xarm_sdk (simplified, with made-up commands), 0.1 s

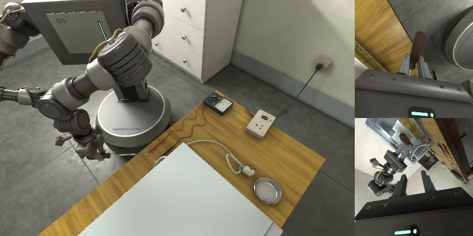R 373 -63 171, 50 87 -1, -48 27 -83, 38. L 520 61 143, 9 6 -99, -100 -3 -9, 21. Camera 821 407 801, -58 -6 -81, -3 100 -6
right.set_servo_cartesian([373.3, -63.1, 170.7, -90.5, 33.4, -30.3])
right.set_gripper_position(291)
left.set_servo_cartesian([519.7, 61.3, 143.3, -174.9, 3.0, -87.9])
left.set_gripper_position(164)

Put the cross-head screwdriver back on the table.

right.set_servo_cartesian([373.5, -63.0, 170.8, -90.5, 33.4, -30.3])
left.set_servo_cartesian([541.6, 55.6, 135.2, -171.8, 3.4, -79.0])
left.set_gripper_position(0)
